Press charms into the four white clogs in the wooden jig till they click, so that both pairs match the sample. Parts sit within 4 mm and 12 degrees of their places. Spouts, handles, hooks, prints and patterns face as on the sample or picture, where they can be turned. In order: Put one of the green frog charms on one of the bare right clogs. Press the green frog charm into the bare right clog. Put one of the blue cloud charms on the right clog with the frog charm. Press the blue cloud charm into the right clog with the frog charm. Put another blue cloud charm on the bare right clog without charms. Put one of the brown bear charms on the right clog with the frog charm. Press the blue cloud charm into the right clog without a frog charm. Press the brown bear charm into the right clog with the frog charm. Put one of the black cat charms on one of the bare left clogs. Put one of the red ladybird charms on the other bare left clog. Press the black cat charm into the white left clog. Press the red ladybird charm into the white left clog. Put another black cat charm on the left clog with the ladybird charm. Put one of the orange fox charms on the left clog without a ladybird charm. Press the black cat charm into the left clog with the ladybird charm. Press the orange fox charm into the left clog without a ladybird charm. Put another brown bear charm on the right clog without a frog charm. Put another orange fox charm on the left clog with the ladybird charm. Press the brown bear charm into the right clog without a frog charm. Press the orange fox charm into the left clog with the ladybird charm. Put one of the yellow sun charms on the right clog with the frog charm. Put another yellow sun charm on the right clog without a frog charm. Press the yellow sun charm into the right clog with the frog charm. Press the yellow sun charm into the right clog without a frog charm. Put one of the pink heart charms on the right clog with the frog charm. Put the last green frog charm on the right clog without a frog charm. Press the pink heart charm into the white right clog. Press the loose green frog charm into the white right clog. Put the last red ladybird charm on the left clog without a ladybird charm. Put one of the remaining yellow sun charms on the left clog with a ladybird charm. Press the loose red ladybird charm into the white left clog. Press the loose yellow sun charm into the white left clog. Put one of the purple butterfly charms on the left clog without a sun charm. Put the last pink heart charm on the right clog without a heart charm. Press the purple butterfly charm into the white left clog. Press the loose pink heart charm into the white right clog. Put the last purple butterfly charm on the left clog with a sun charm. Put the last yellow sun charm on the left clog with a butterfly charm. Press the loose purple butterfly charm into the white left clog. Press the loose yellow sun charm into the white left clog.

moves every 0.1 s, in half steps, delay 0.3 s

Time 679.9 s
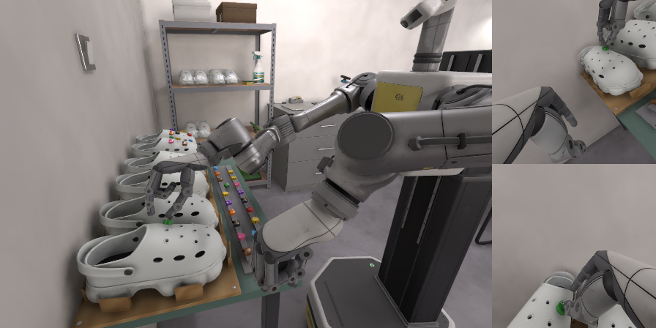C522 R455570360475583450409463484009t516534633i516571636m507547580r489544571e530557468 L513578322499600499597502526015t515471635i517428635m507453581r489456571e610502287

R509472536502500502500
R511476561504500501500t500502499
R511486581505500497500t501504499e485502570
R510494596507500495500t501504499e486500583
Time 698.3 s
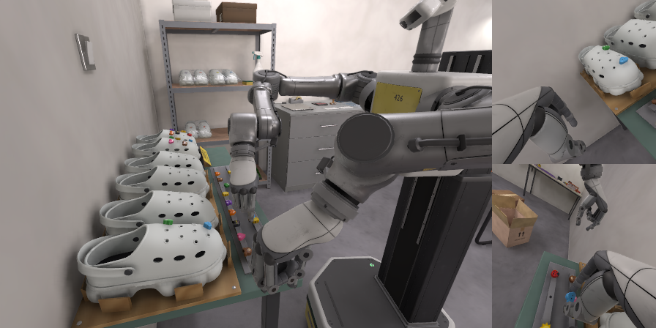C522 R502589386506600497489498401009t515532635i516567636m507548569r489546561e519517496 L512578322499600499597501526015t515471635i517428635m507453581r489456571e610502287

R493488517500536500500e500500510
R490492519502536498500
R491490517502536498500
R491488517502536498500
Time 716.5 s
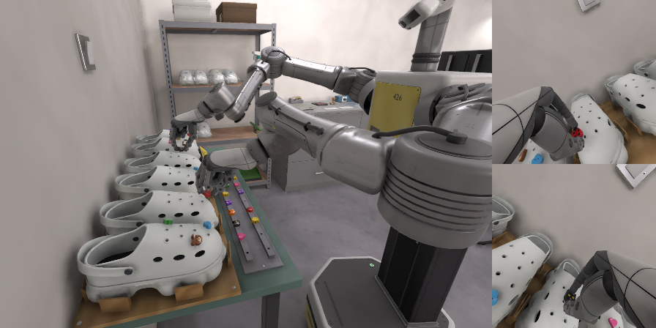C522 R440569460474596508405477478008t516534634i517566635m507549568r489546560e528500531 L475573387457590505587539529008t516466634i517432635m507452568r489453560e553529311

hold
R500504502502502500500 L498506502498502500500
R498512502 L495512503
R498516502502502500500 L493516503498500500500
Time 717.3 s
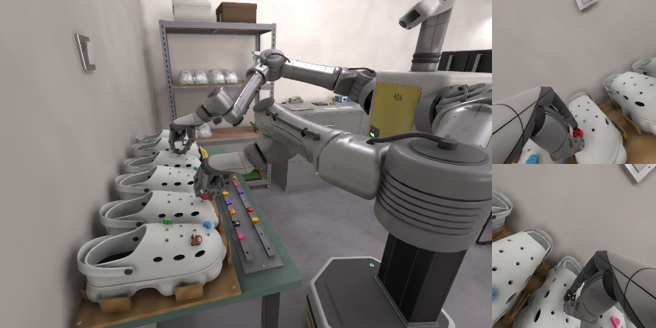C522 R438573460474596510405476479008t516534634i517566635m507549568r489546560e527502529 L473577387457590504587540527008t516466634i517432635m507452568r489453560e552531312

hold
Lt500490497
Lt500490497
Rt501510498i501491498 Lt500492498i501507498
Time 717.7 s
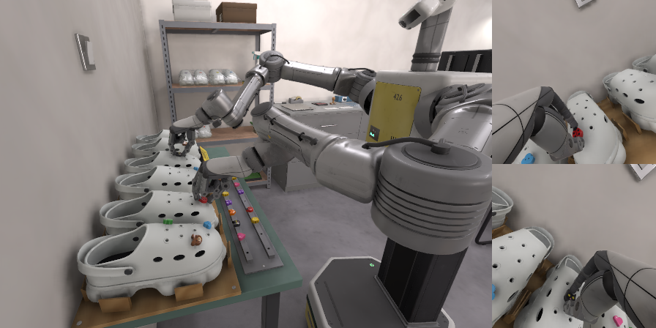C522 R438574460474596510405476479008t516534634i517566635m507549568r489546560e527503529 L473578387457590504587540527008t516466634i517432635m507452568r489453560e552532312

Rt500503499i500497499 L502498502500500502500t500497499i500502499
Rt500499500i500501500 Lt500501500i500499500
hold
Rt500499500i500501500 Lt500501500
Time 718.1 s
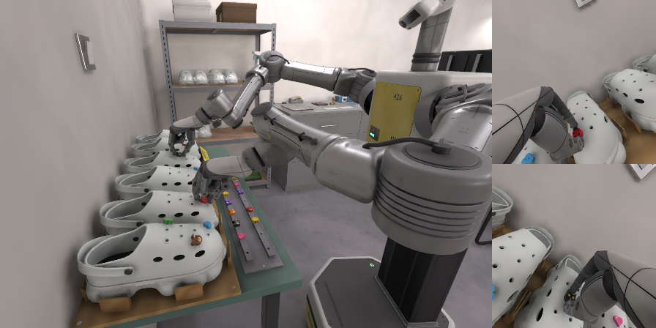C522 R438574460474596510405476479008t516534635i517567636m507549568r489546560e527503529 L473578387456590504587541527008t516466634i517431635m507452568r489453560e552532312

Rt500499500i500501500 Lt500501500i500499500
Rt500497500i500503500 Lt499503500i500497500
R502496502t499496500i500504500 L502496500i500497500
R504492501t499495500i500505500 L504492501t499503500m500501502r500501502
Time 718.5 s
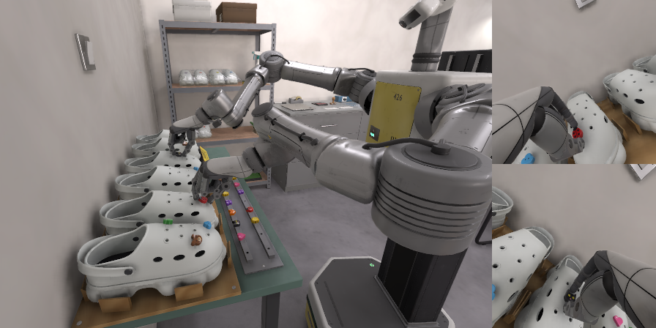C522 R438574460474596510405476479010t516532635i517568635m507549568r489546560e527503529 L473578387456590504587541527010t516468634i517430635m507452568r489453560e552532312

R508480500499498506500t500497500i500503500m500500501r500500501 L510482500499500504500t500503500m500501506r500501505
R508470500496498511500t500500499i499500500m500499505r500498505 L513472496498500510500m500502508r500501506
R490472498495498515500t500502500m500498508r500497507 L496468491497498516500i500499500m500501508r500501506
R472480499495496517500m499498508r500498508 L476470485497498518500m499500506r500501505
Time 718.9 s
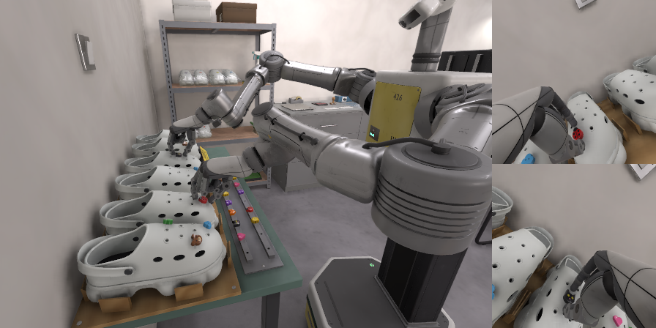C522 R438573460473596509405476479017t515528635i517572635m507549568r489546560e528502530 L473577387456590504587541527015t515471634i517427635m507452569r489454561e553531311

R478492500496498511500m499498505r500499506e495514495 L478484488m499499504r500502504
Rm500500502r500500504e497506495 L493494497r500501503
R502494500m500500502 L502496500500500502500
Rr500500501 Lm500500501r500500501
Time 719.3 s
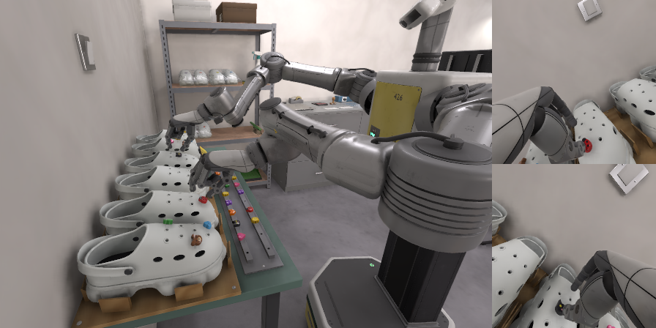C522 R435568459463593505409465478014t515529634i516572635m507546576r489544568e528505532 L470571384447585502582551527016t515472634i517426635m507454578r489455569e554530310

Rm500501502r500500501
Rm500501502
hold
R502500500
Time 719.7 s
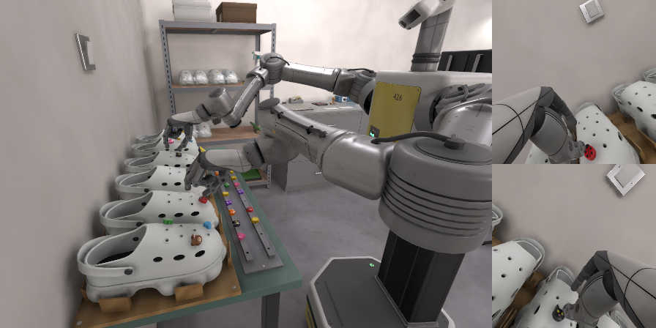C522 R434567459462592505409464478014t515530635i516572635m507546578r489543571e528505532 L470570384446584502581551527017t515472634i517426635m506453580r489456571e554530310

R502500498
hold
hold
hold
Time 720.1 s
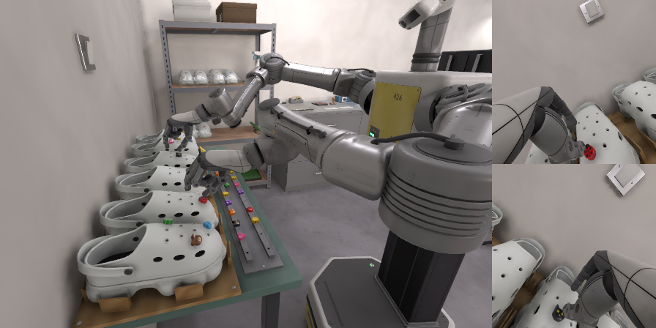C522 R434568459462592505409464478014t515530635i516572635m507547580r489543571e528505532 L470571384446584502581551527017t515472634i517426635m507453580r489456571e554530310

R500506502 L500508502
R497516504 L495516503
R497522504 L493520503
R501522504 L495520503
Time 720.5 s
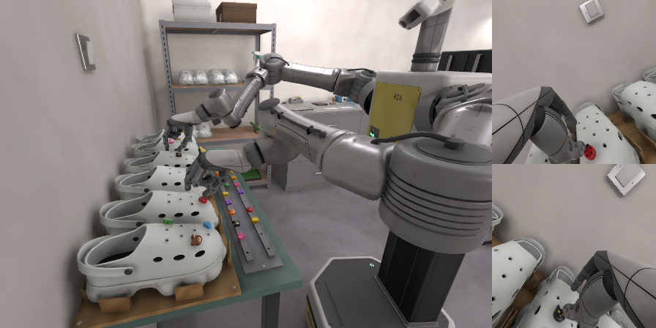C522 R434569459462592505409464478014t515530635i516572635m507547580r489543571e528506532 L469572384446584502581551527017t515472634i517426635m507453580r489456571e553531310

R499524504t500499500
L492516500t499504501
Rt499495501 Lt499505502
Rt499494501 Lt499506502
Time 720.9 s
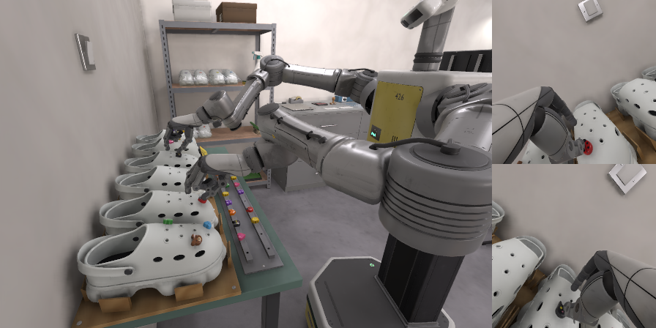C522 R434570460462592505409464478010t516533633i516572635m507547580r489543571e527508532 L470574385446584502581552527013t516469633i517426635m507453580r489456571e553532311

Rt498492501i500501500 L494512501t499505502
R498510500t498491502 L496508501t499503501
R500498498t498491502 L500500500t500497500i501506499m500500499r500500499
R508484500t498490502e504480501 L506488499t500490497i501513497m500500497r500500497
R520472502500502500500e507474505 L514474501500498500500t501486496i502515496m500500496
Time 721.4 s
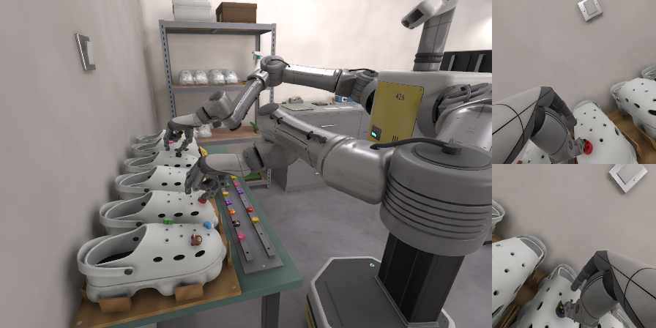C522 R434570460462593505409464478012t516532633i516573635m507547580r489543571e527508532 L469573385447584502582551527013t515469633i517426635m507453580r489456571e553532311

R541472512498508498500t500498500e511478516 L529472506501498496500t501490497i501510497r500500497
R559484523495514493500t501503500e514480523 L541482510500500492500t498510503i498491503m500500502r500500503
R565504531494520489500t501505499e514486523 L544500514499500485500
R563516532493524484500e511494518 L541514518498500479500
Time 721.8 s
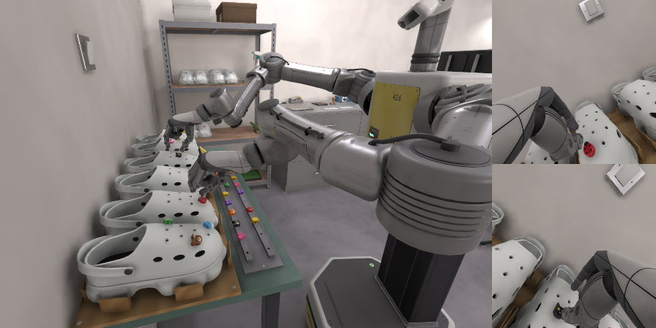C522 R438566461464593506408465481021t514523635i516573635m507547580r489543571e529503534 L472570385448585502582549528000t518457630i519440631m507453576r489456568e553529310

R557524531493528482500e508496514 L539524520497500473500m500499502
R554528528493528482500e503496505 L537528517497500471500
R550532526493528482500 L535532517499500471500m500500501
R548534523493528484500 L530534516499500473500
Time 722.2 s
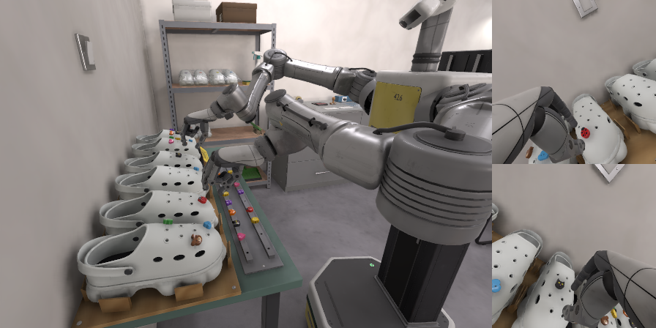C522 R452569467474596506404474499016t515528634i516573635m507547580r489543571e532500540 L482573388461592501589537527013t515470634i516428636m507453579r489456572e552528312

R545542523493528484500 L526538513499500473500
R540550524493526482500 L522540512499500473500
R535554521495524485500e493520495 L517540509498500477500
R528554515496522487500 L513540507499500482500
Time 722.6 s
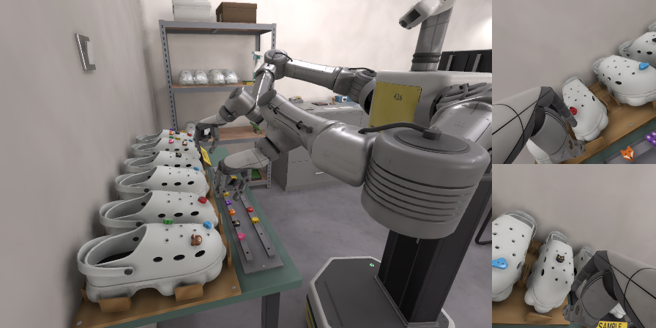C522 R462577472486599504403486521016t515528634i516573635m507547580r489543571e533502542 L489581392481598500595518527014t515471634i516428636m507453580r489456572e549530315

R520552510496516489500 L509538504501500486500
R513544505497512493500 L506532503500500490500
R507530503499508496500 L504520503499500494500
R502516502 L502512500
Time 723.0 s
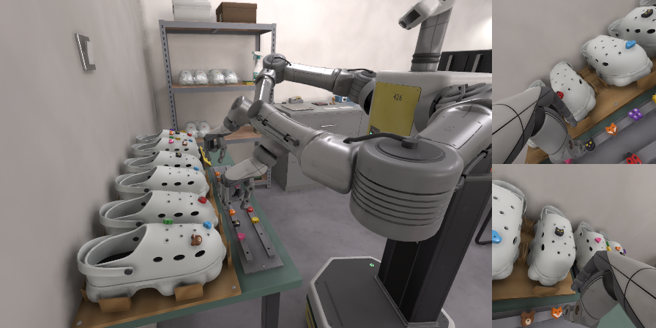C522 R469589476496600501407496536016t515528634i516573635m507547580r489543571e532507541 L492590393496600500596504527014t515471634i516428636m507453580r489456572e547533317

R502506500
hold
hold
R502500500
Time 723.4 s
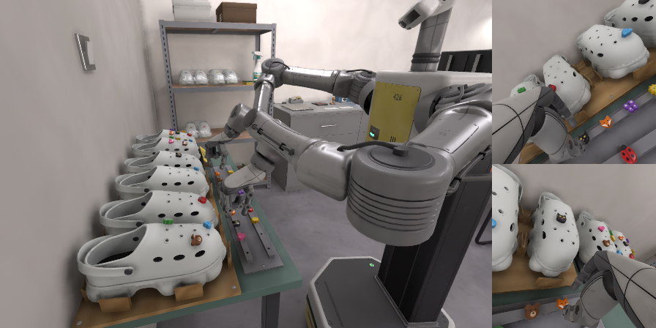C522 R469594476498600500408498540016t515528634i516573635m507547580r489543571e531510541 L493594393499600500596501527014t515471634i516428636m507453580r489456572e547535318

hold
hold
L502500498
hold
hold
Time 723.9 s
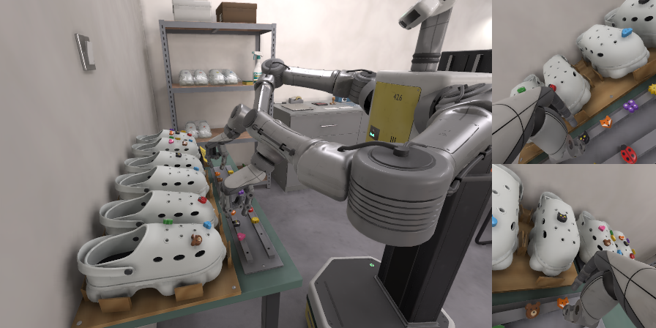C522 R469594476498600501408498540016t515528634i516573635m507547580r489543571e531510541 L493594393499600500596502527014t515471634i516428636m507453580r489456572e547535318

hold
R502508500500504500500 L502508500500498500500
R502518500500506500500 L502518500
R502524500500504500500e492514488 L502524498500498500500
R502524500500504500500i500498500 L504524499500498500500t500497500i500502500
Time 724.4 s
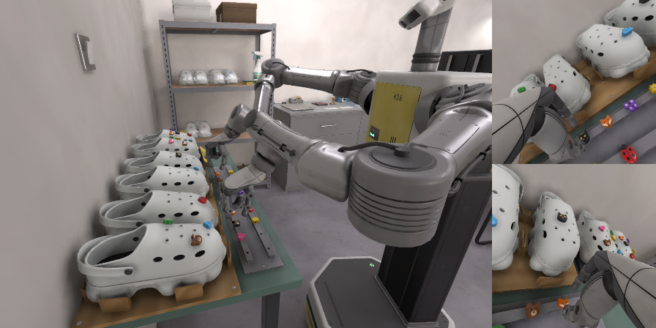C522 R469594476498600501408498540016t515528634i516573635m507547580r489543571e531511540 L493594393498600500596502527014t515471634i516428636m507453580r489456572e547535318

R502516500t500503500i500495500 L502518500t501494500i500506500
R502510500i500495500 L502510502
Rt501504500i501494500 Lt501495500i501506500
Rt501503500i501494500 L502500500t500498499i500503499
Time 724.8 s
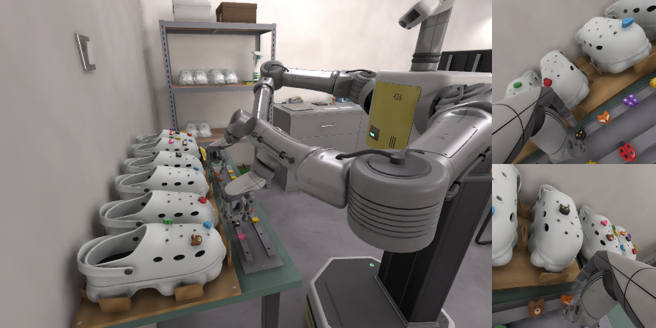C522 R469600476499600501410499543015t515528634i516572636m507547580r489543571e530513539 L493600393499600500596501529013t515470634i516428636m507453580r489456572e547538318

Rt501503500i501494500 Lt500494498i501507498m500500499r500500499
R502496500i500496498 L502498500t501490497i502511497m500500496r500500497
R502488500t501507498i501493497m500500497r500500498 L502490500t501488497i502512497
R502474500t501511497i502489496r500500497 L502476500t501488497m500500496r500500497
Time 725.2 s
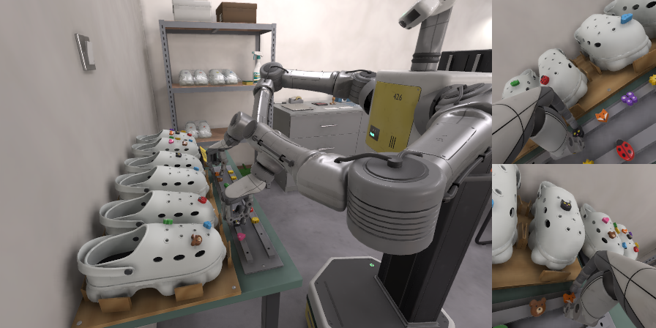C522 R469601476499600501410499543010t515531634i517567636m507547580r489543571e530514539 L493601393499600500596501529008t516467634i517432636m507453580r489456572e547539318

R500450498502500502500t501511497i502490497m500500496r500500497 L502456500500500502500t501488497i501512496m500500497r500500497
R497430495507502507500t501511497i501489497m500500497r500500497e500458488 L498438500501500504500t501488497m500500497r500500497
R485414485512502512500t501511497m500500497r500500497 L489422496503500507500t501488497m500500497r500500497
R471410472517502517500t501511497m500500497r500500497 L478412490504500511500
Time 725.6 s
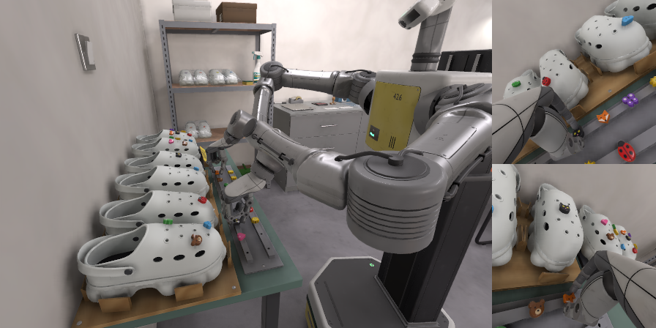C522 R469597476499600501410498543009t515532634i517566635m507547577r489544569e530511539 L493598393499600500596501529006t516466634i517433636m507453576r489456568e547536318

R454418461521504520500 L462414485505500515500t501488497i502511497m500500497r500499497
R442430450522506523500t501511497m500500497r500501497e472478411 L449424480505500517500
R431446444522506524500e470490399 L435440478505500515500t501488497m500500497r500499497
R425460443521504526500t501511497m500500497r500501497e473502395 L425454476505500515500t501488496m500500497
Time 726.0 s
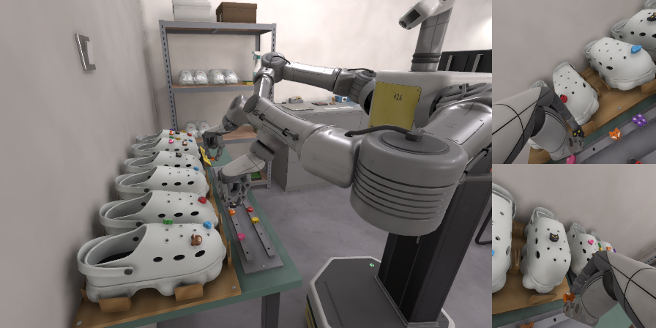C522 R462577471486598512412482544008t516532634i517566635m507547573r489544565e528502530 L487578391490599503595509529007t516466634i517434635m507453572r489456564e548527315

R427476445520502522500 L427472476505500515500
R434486453515502519500t501511497m500500497r500501498 L435486479504500513500t501488496m500499498r500499499
R444498465510502514500 L446498484502500511500
R455506477506500509500 L459508490503500507500
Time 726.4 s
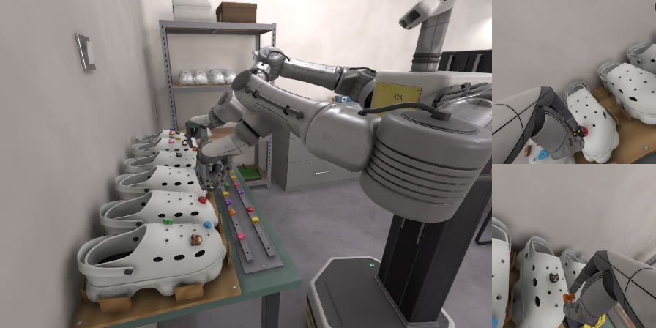C522 R445567459471591529418461542008t516532634i517566635m507547570r489545562e522501509 L471568386479598506594518529006t516465634i517433636m507453569r489455561e549523314

R472510489505500507500t501511497m500501499r500501499 L476512497501500504500
R484512499 L489510502
hold
hold
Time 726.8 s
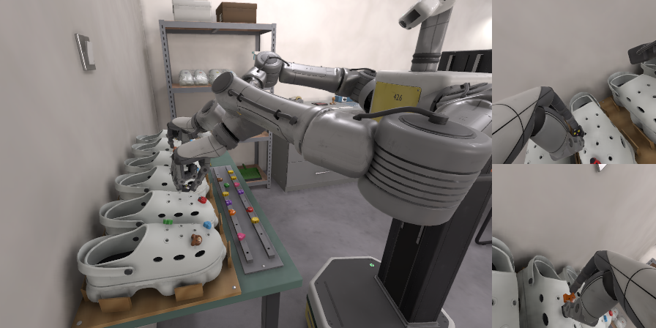C522 R435567453465587534422453541008t516532634i517566635m507547568r489546561e521506497 L461569383475597508593521530007t516465634i517433636m507452568r489454561e549525315

L504498501500500502500
hold
hold
R502500502
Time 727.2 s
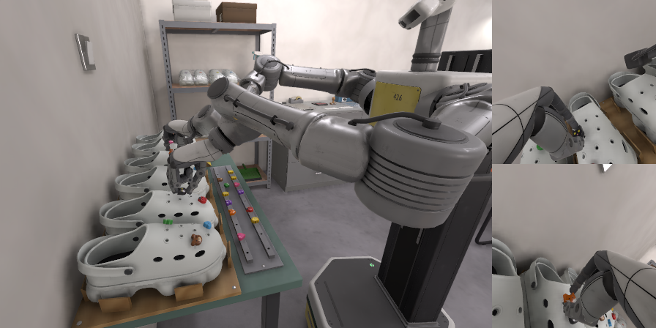C522 R434569453464587535422452541009t516532634i517566635m507548568r489546560e520508496 L460570383474596508593522530007t516465634i517433636m507452568r489454561e549526315

L501498504
hold
R501498504
hold
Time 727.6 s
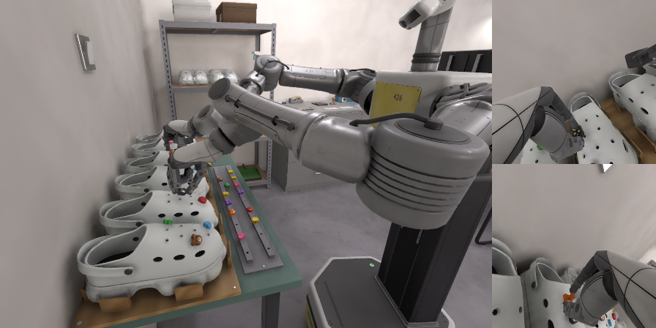C522 R434569453464587534422452541009t516532634i517566635m507548568r489546560e520508496 L460570383474596508593523530007t516465634i517433636m507452568r489454561e549526315

R504498503t501511497
Rt501511497
R501502504t501511497 L502500502500498502500
R497508506t501511497 L499508504497498504500
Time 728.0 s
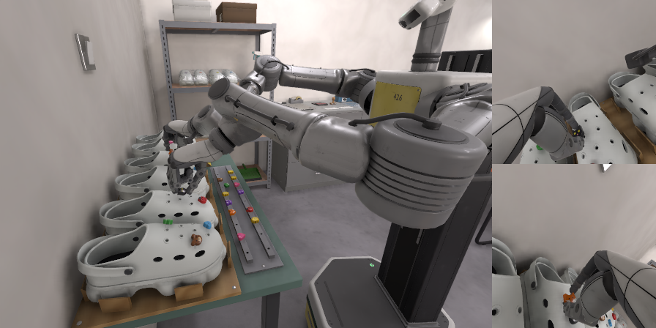C522 R434569454464587534422452541009t516532634i517566635m507548568r489546560e520508496 L460570383474596508593523530007t516465634i517433636m507452568r489454561e549526315

R495512507498498500500t501511497e499508496 L497514504495498505500
R497512507t501511497 L495514503
R499510508t501511497 L497512504
R499508506t501511497 L499508504500498500500
Rt501511497 L502504502
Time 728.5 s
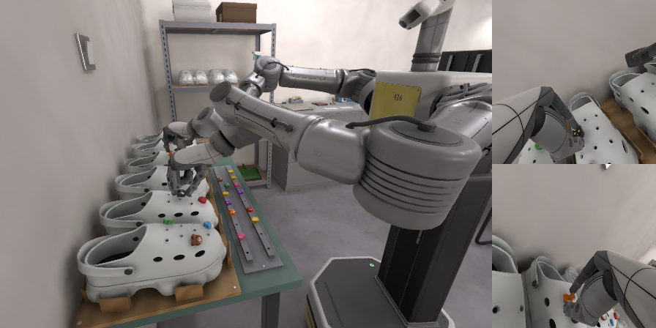C522 R433571454464587534422452540009t516532634i517566635m507548568r489546560e520509497 L459572383471596505592526530007t516465634i517433636m507452568r489454561e548528316

R502502502t501510497
Rt501510497
Rt501510497
Rt501510497
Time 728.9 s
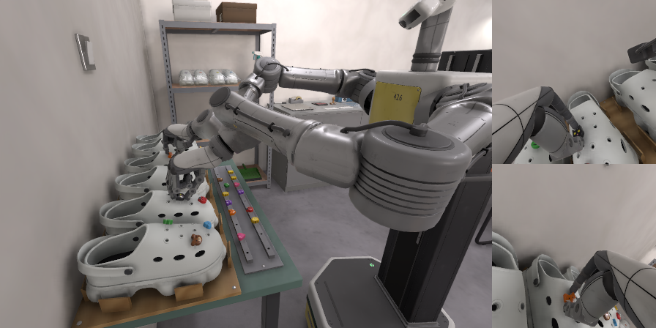C522 R432573455464587534422452540009t516533634i517566636m507548568r489546560e520510497 L459574384471596505591526531007t516465634i517433636m507452568r489454561e547528317

Rt500505499i501494498 Lt501495499i501506498
R502498500500500502500t500500501i500499500 L502498502500500502500t500501500i500501500
Rt500499500i500501500 Li500499500
Lt500501500
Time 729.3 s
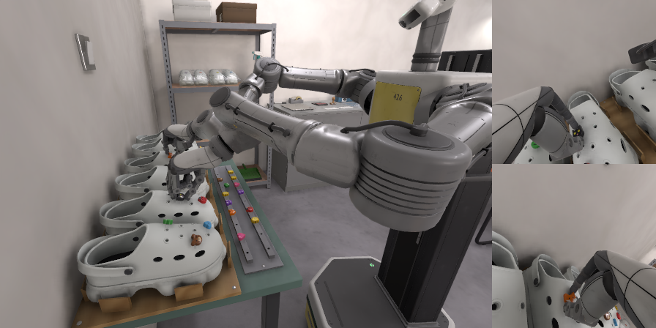C522 R432573455464587534422452540009t516533634i517566636m507548568r489546560e520510497 L459574384471596505591526531007t516465634i517433636m507452568r489454561e547528317

R504498503t500499499i500501499 Lt500501500i500499500
Ri500501500 Lt500502500
Rt500497500i500503500 Lt499504500i499497500
R502494500t500498500 L502496500t499505500
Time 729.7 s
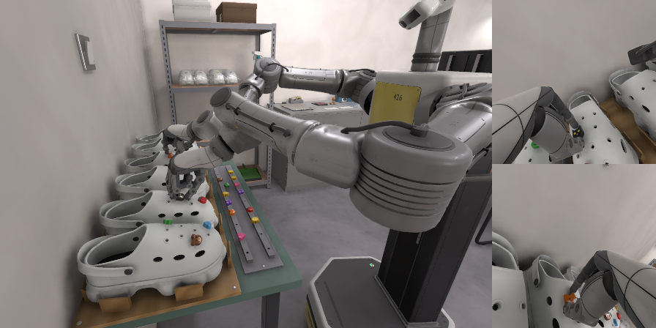C522 R432573455463587533422452540011t515531634i516568636m507548568r489546560e520510497 L459574384471595505591526531009t516466634i517431636m507452568r489454561e547528317

R507488497502500502500i500503500m500499503r500499503 L506486501500500502500t499505500
R512478492505500507500t500500501m500499507r500499506 L510474500499500506500i500499500m500500501r500500501
R507470497508498512500m499499509r500499507 L501470496498500510500t500499500m500500502r500502505
R492468511510498514500r500499506 L480474488498500512500i500500499m500501508r500501506
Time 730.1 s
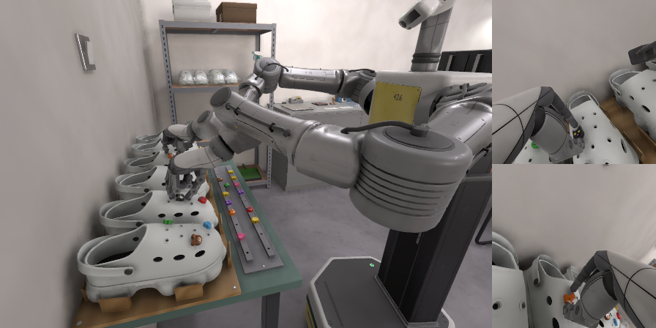C522 R432573455463587534422452540015t515529633i516571636m507548568r489546560e520509497 L459574383471595505591527531014t515470634i516428636m507452568r489454561e548528316

R486478518508500512500m499501504r500499505 L474484489500498510500m500501505r500501506
R492492511505500507500m500500502r500499504 L487494495m500502506r500501506
Rm500500502 L500498502500500502500m500502504
Rm500500502r500499501 Lm500501504
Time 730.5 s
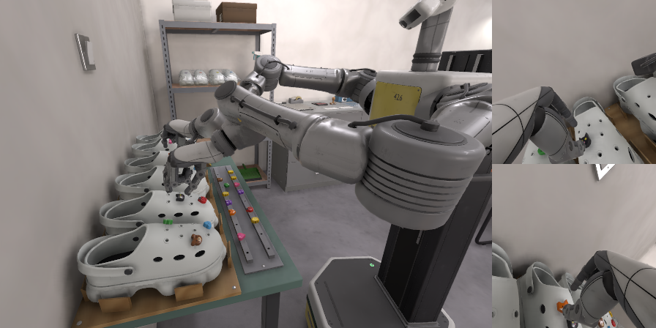C522 R431567455456581538426443536015t515529634i517573636m507547577r489545568e520508496 L456568381464593504589533531014t515470634i516428636m507453572r489456566e548527315

Rm500500502 Li500501500
Lm500499502
R501500504
R499506506 L500506502m499499502
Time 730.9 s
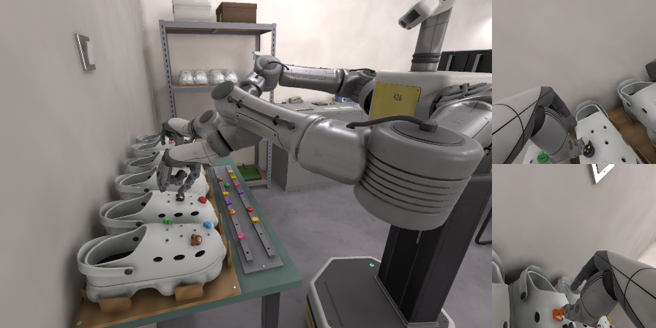C522 R431566456454580539428441535015t515529634i517573636m507547579r489544571e520508496 L455568381462593504588534532013t515470634i516427635m507455577r489457571e548527315

R499514508 L497516504
R499520508e499512494 L499522504
R499522508e499514494 L501520504m500499501
R494522509 L497520504t500503501
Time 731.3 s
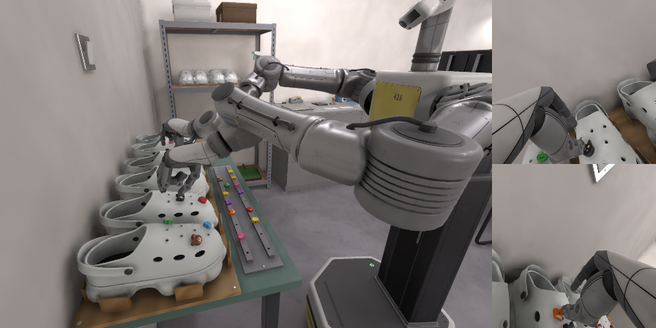C522 R430568456454580539428441536014t515530634i517573636m507547580r489543571e520509496 L455570381462593504588535532012t515469634i516428635m507454579r489457571e548528316

Rt499496501
Rt499494501 Lt499507502
Rt499493501 Lt499508503
Rt499492502 Lt498509503
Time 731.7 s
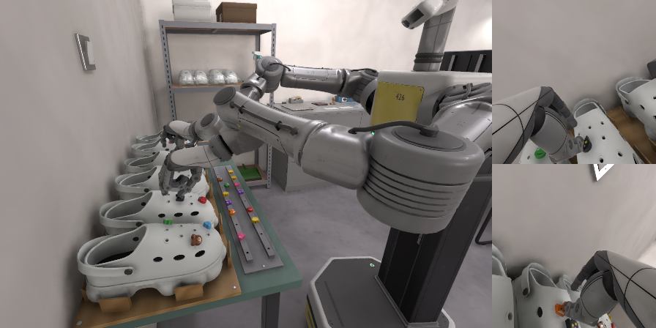C522 R431569456454580539428441536011t516533633i517573636m507547580r489543571e520510496 L456571381462592504588535532009t516466633i516428635m507453580r489457571e548529316

Lt498509503
R495514507t498491502 Lt498512502i500499500
R497506504 L498510502t498513502
R502496500t498490502 L500502500t498514502
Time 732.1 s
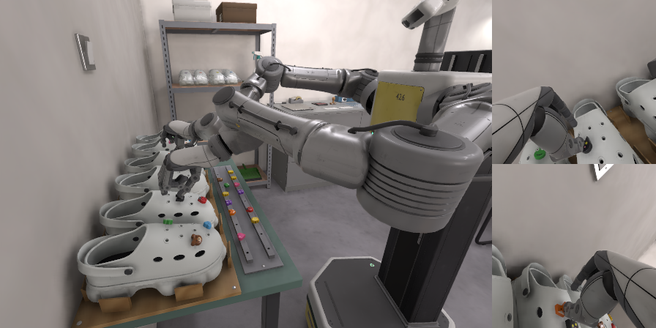C522 R431569456454580539427441536011t516532633i517573636m507547580r489543571e520510496 L456570382462593505588534532010t516466634i516428635m507453580r489457571e548529316

R515484497500498498500t498490502 L506488501498500500500t498514502
R532474494499494496500t498491501 L516474503t498513501
R553476500497490493500t500499500 L530472514498504500500
R568490507494484487500t501505499e510462553 L542478526497510495500t501495499
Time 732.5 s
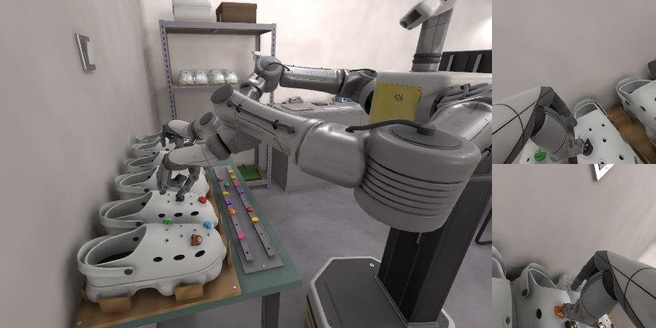C522 R431568456455581539427442535019t514525635i517573636m507547580r489543571e520508497 L455570381463593504589534531017t514474635i517427635m507453580r489457571e548527316

R569504513494478480500t501506499 L550494538496514491500t502492499
R564514514494474478500t501505499 L554508547494520489500t502492499
R558518515492474476500 L554516547494524487500
R554520514492474476500e518488567 L551518544495524485500e493508505
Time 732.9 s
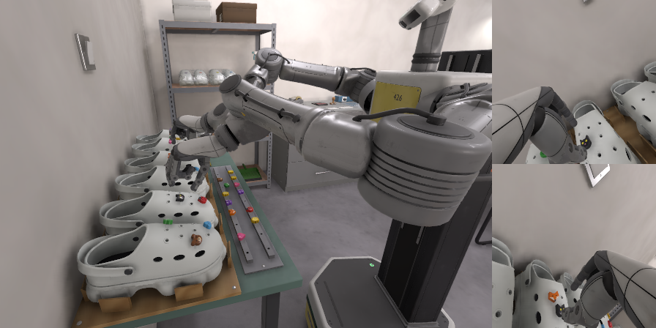C522 R444566456458585531418450528018t515526635i517573636m507547580r489543571e523500508 L463566386466594505592531525020t514476635i517427635m507453580r489457571e549524315

R550522514492474476500e519490561 L547522541493524484500t500499500
R548524513492474476500e519496559 L544526539493524484500
R544528512490472478500e520502557 L540530536495524485500
R542530512490472478500 L538534536495524485500
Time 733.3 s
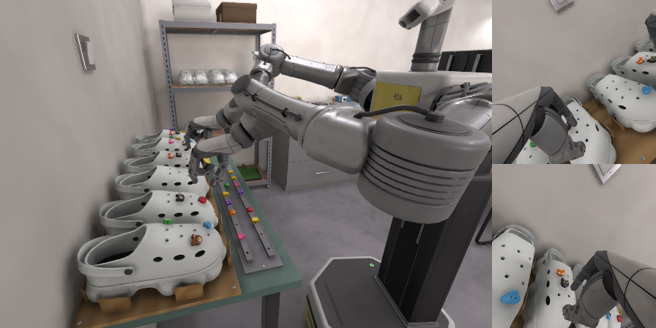C522 R456570459468593519407466512015t515529634i517573636m507547580r489543571e527496523 L475571396477597505597522507016t515472634i517427635m507453580r489457571e548525315

R542536512492474476500 L536542533495524485500
R541540512492474478500 L535546531495524485500
R537546511492476480500 L528550526494520487500
R531550508494478480500 L521550520496516491500
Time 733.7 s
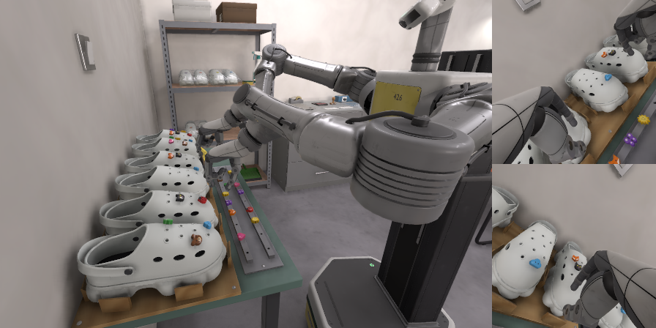C522 R466578461482598508402482494015t515529634i517573636m507547580r489543571e531497535 L483579404489599503599511488016t515472634i517427635m507453580r489457571e547527317

R521550506495482485500 L514546513497512493500
R513546505494486489500e500522510 L507538505499508496500
R507534503496492491500 L504524501500504498500
R504520501499496496500 L504514501500502498500
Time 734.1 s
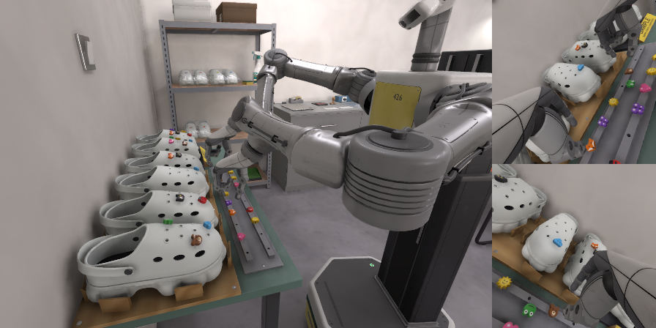C522 R473589462494600501403495478015t515529634i517573636m507547580r489543571e533502542 L488590408497600500597503475016t515472634i517427635m507453580r489457571e545532319

hold
hold
hold
hold
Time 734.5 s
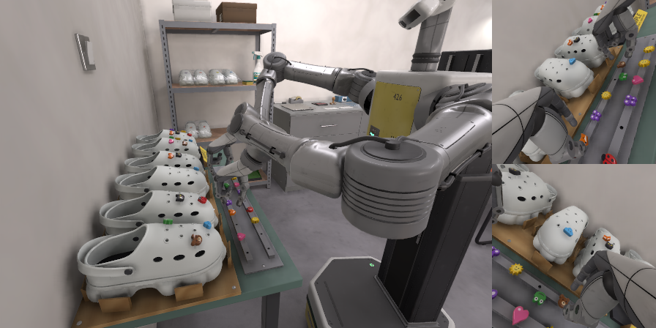C522 R474594462498600500404498474015t515529634i517573636m507547580r489543571e533504543 L488594408499600500596501473016t515472634i517427635m507453580r489457571e545534320

hold
R502498498 L502500498
hold
L502498498
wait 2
R502508500500502500500 L502508500
